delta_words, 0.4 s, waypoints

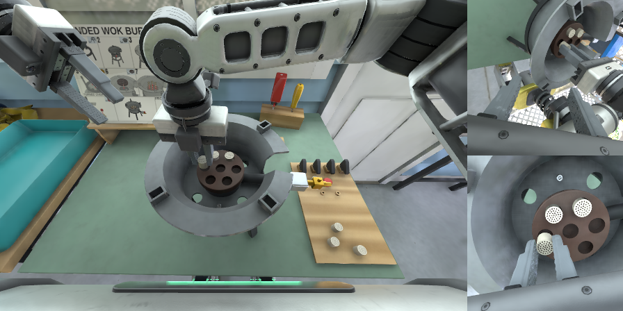R -68 272 203, -1 100 0, 100 1 -8, 21. L -225 162 234, 59 74 -33, 78 -63 0, 62. Base. Head 0 52. Camera 496, 0 79 62, 100 0 0

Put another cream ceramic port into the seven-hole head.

R down 4 tipaway 0 close 21 L right 0 B500500500 E501499
